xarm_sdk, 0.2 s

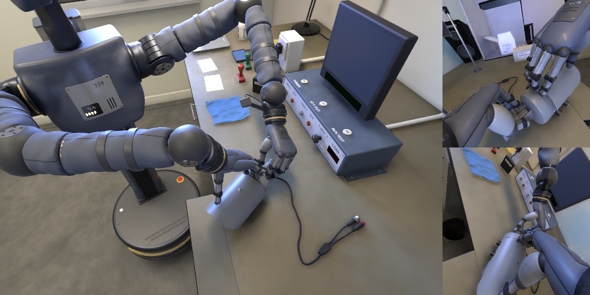R 557 209 107, 21 -4 -98, -26 96 -9, 96, tips 15 -12 123, 21 105 125, 4 106 124, -13 107 122, -28 104 102. L 546 326 58, 12 -45 -88, -98 6 -17, 20, tips 25 -22 126, 23 -60 128, 4 -55 129, -12 -45 120, -27 -49 110. Camera 831 40 607, -59 31 -74, 52 85 -6
right.set_servo_cartesian([556.7, 208.9, 106.8, -174.7, 11.2, -163.9])
right.set_gripper_position(850)
right.move_thumb(15.0, -12.2, 123.0)
right.move_index(21.5, 104.7, 124.5)
right.move_middle(3.9, 105.8, 124.0)
right.move_ring(-12.6, 107.1, 121.5)
right.move_little(-28.2, 104.4, 102.2)
left.set_servo_cartesian([545.9, 326.4, 57.9, -169.2, -25.8, -98.4])
left.set_gripper_position(179)
left.move_thumb(24.7, -22.0, 125.7)
left.move_index(22.7, -59.5, 128.0)
left.move_middle(4.0, -54.9, 129.0)
left.move_ring(-12.0, -45.0, 120.2)
left.move_little(-27.3, -49.2, 109.5)

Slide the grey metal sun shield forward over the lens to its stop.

right.set_servo_cartesian([557.1, 214.0, 109.8, -173.9, 11.2, -163.9])
right.set_gripper_position(747)
right.move_thumb(14.9, -12.0, 123.1)
right.move_index(21.1, 97.8, 126.8)
right.move_middle(5.5, 75.9, 124.7)
right.move_ring(-12.6, 106.7, 121.6)
left.set_servo_cartesian([546.4, 332.1, 57.0, -169.8, -25.6, -98.1])
left.set_gripper_position(47)
left.move_thumb(19.9, -68.5, 106.6)
left.move_index(18.6, -28.9, 115.0)
left.move_middle(5.1, -36.3, 119.2)
left.move_ring(-11.6, -43.0, 119.2)
left.move_little(-27.4, -49.9, 109.6)
